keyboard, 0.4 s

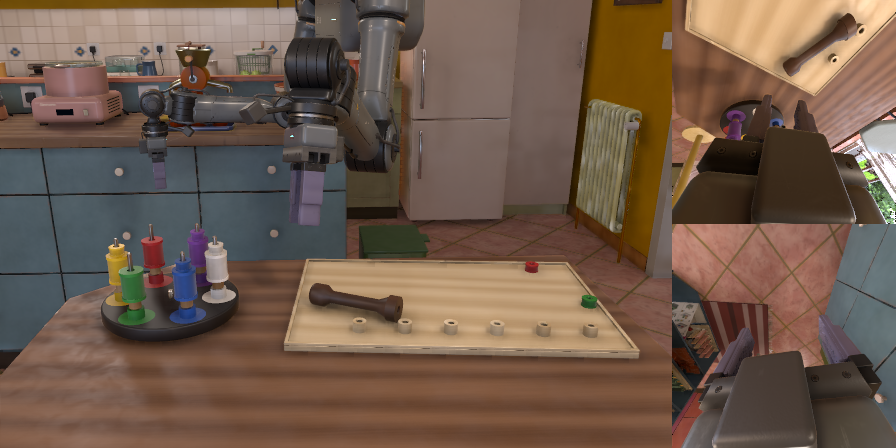R -485 409 1628, 0 100 0, -28 0 96, 94. L -46 255 807, -8 96 -26, 35 -22 -91, 35. Base. Camera 1247, 0 31 95, 100 1 0

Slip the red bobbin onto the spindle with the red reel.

L> d70 f10 w17 k1 q13 j2
